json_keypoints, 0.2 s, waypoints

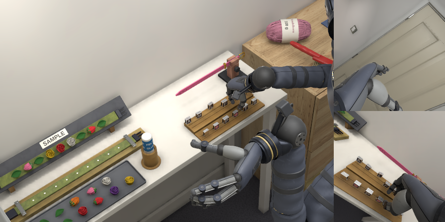R 380 -272 64, 3 -2 -100, 63 -77 4, 10, tips 16 28 124, 16 61 125, 7 43 74, -10 40 66, -21 39 59. L 501 419 610, 100 -1 8, -1 -100 6, 96, tips 15 12 123, 21 -106 124, 4 -106 125, -13 -107 122, -28 -104 102. Base. Camera 466 1083 1486, 8 -68 -73, -100 -2 -9
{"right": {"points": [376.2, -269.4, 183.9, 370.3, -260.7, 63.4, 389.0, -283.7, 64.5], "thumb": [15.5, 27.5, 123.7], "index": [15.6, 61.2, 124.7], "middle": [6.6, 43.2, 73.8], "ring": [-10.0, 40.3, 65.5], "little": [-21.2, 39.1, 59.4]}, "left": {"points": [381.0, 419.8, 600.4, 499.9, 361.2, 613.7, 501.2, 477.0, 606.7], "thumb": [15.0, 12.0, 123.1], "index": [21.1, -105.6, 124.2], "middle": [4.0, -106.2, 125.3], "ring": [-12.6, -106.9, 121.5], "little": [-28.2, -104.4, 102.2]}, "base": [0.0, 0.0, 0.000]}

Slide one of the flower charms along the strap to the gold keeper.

{"right": {"points": [381.3, -269.3, 180.7, 375.0, -261.6, 60.7, 387.4, -277.3, 60.8], "thumb": [16.0, 40.3, 120.4], "index": [17.0, 52.1, 121.3], "middle": [6.5, 43.2, 71.9], "ring": [-10.0, 40.3, 63.7], "little": [-21.1, 39.4, 58.1]}, "left": {"points": [380.5, 420.0, 600.4, 499.5, 361.3, 613.8, 500.8, 477.1, 606.8]}, "base": [0.1, 0.0, 0.000]}
